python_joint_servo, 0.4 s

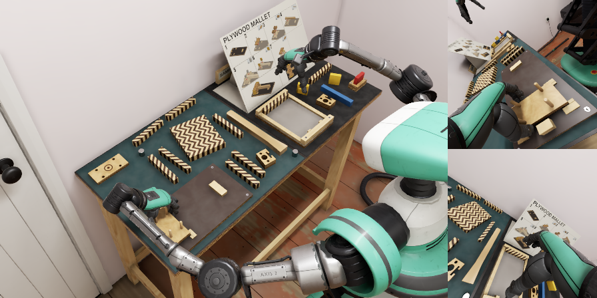R joints 105 32 -60 92 -118 100 -129, 588 -104 257, 0 0 -100, 100 0 0, 96, tips 15 -12 123, 21 106 124, 4 106 125, -13 107 122, -28 104 102. L joints 70 56 -36 57 99 -103 -87, 536 436 38, -1 -1 -100, -10 100 -1, 51, tips 14 -12 124, 24 -78 125, 7 -78 125, -10 -43 56, -22 -42 51. Torso joints 182. Base. Camera -108 709 1116, 52 -41 -75, -62 -79 0
right.servo_j([1.828, 0.556, -1.053, 1.614, -2.065, 1.746, -2.260])
right.gripper.move(0.096)
right.move_thumb(0.015, -0.012, 0.123)
right.move_index(0.021, 0.106, 0.124)
right.move_middle(0.004, 0.106, 0.125)
right.move_ring(-0.013, 0.107, 0.122)
right.move_little(-0.028, 0.104, 0.102)
left.servo_j([1.218, 0.985, -0.620, 0.987, 1.728, -1.801, -1.517])
left.gripper.move(0.051)
left.move_thumb(0.014, -0.012, 0.124)
left.move_index(0.024, -0.078, 0.125)
left.move_middle(0.007, -0.078, 0.125)
left.move_ring(-0.010, -0.043, 0.056)
left.move_little(-0.022, -0.042, 0.051)
torso.move(0.182)
base.move(0.000, 0.000, 0.000)

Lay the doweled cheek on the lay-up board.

left.servo_j([1.203, 0.985, -0.615, 0.985, 1.733, -1.790, -1.511])
left.gripper.move(0.037)
left.move_thumb(0.020, -0.061, 0.107)
left.move_index(0.021, -0.053, 0.119)
left.move_middle(0.005, -0.053, 0.117)
left.move_ring(-0.011, -0.043, 0.056)
left.move_little(-0.021, -0.041, 0.052)
